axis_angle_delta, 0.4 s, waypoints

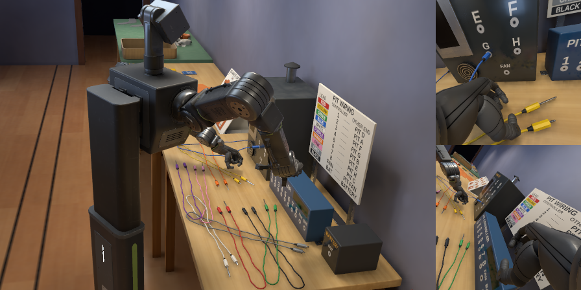R 300 -402 246, 31 14 -94, 85 40 34, 13, tips 14 22 91, 14 58 91, 6 37 62, -9 34 56, -18 33 50. L 513 28 40, -2 -50 -87, -100 4 0, 13, tips 14 -21 91, 14 -58 91, 5 -37 62, -9 -34 56, -18 -33 50. Base. Camera -834 -1218 994, 64 65 -42, 73 -68 5

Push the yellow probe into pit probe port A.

right position: 0.0 0.0 0.0; rotation: -0.94 -0.35 -0.04 0.1; gripper: 1.3; thumb: 0.0 0.0 0.0; index: 0.0 -0.1 0.0; middle: 0.0 0.0 0.0; ring: 0.0 0.0 0.0; little: 0.0 0.0 -0.1
left position: 0.9 -0.7 -1.1; rotation: 0.09 0.11 -0.99 0.5; thumb: 0.0 0.0 0.0; index: 0.0 0.0 0.0; middle: 0.0 0.0 0.0; ring: 0.0 0.0 -0.1; little: 0.0 0.1 -0.1
base: 0.0 0.0 0.0
